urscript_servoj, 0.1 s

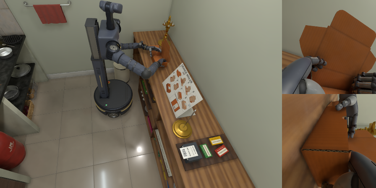R joints 76 34 -109 94 -8 -12 32, 605 -12 33, 75 15 -65, -8 99 13, 13, tips 17 40 123, 21 69 124, 4 68 124, -12 70 121, -28 72 109. L joints -8 14 0 108 82 -28 -3, 524 147 67, 41 -86 -30, -89 -31 -34, 96, tips 16 11 123, 21 -115 119, 4 -116 120, -13 -116 117, -29 -113 96. Torso joints 626. Base. Camera 190 -1262 1186, 9 59 -80, 100 -6 7
servoj([1.3325, 0.5848, -1.9007, 1.6440, -0.1368, -0.2134, 0.5666]) # right
rq_move(219) # right
set_thumb([0.017, 0.040, 0.123]) # right
set_index([0.021, 0.069, 0.124]) # right
set_middle([0.004, 0.068, 0.124]) # right
set_ring([-0.012, 0.070, 0.121]) # right
set_little([-0.028, 0.072, 0.109]) # right
servoj([-0.1396, 0.2473, 0.0044, 1.8817, 1.4281, -0.4956, -0.0471]) # left
rq_move(0) # left
set_thumb([0.016, 0.011, 0.123]) # left
set_index([0.021, -0.115, 0.119]) # left
set_middle([0.004, -0.116, 0.120]) # left
set_ring([-0.013, -0.116, 0.117]) # left
set_little([-0.029, -0.113, 0.096]) # left
set_torso([0.626])
set_base([0.000, 0.000, 0.0000])

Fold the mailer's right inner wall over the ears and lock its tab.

servoj([1.2993, 0.5907, -1.8648, 1.6469, -0.1736, -0.2069, 0.5559]) # right
rq_move(255) # right
set_thumb([0.016, 0.057, 0.117]) # right
set_index([0.021, 0.068, 0.124]) # right
set_middle([0.004, 0.064, 0.123]) # right
set_ring([-0.012, 0.068, 0.121]) # right
set_little([-0.028, 0.071, 0.109]) # right
servoj([-0.1366, 0.2455, 0.0026, 1.8669, 1.4377, -0.4996, -0.0476]) # left
set_thumb([0.016, 0.010, 0.124]) # left
set_middle([0.004, -0.116, 0.121]) # left
set_ring([-0.016, -0.112, 0.118]) # left
set_base([0.000, 0.000, 0.0004])
